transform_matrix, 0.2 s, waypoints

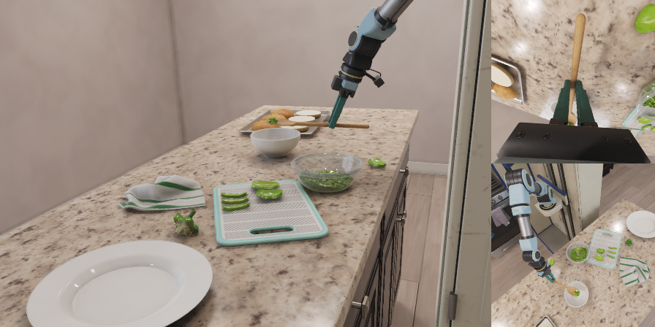R 693 -487 96, 36 -2 -93, -34 93 -15, 10. Camera 386 767 393, 41 -86 -31, -91 -41 -5
matrix: -0.870 -0.338 0.359 0.693 -0.369 0.929 -0.018 -0.487 -0.328 -0.148 -0.933 0.096; gripper: 0.010

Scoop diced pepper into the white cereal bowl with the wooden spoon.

matrix: -0.904 -0.358 0.232 0.692 -0.389 0.915 -0.108 -0.488 -0.174 -0.188 -0.967 0.112; gripper: 0.000
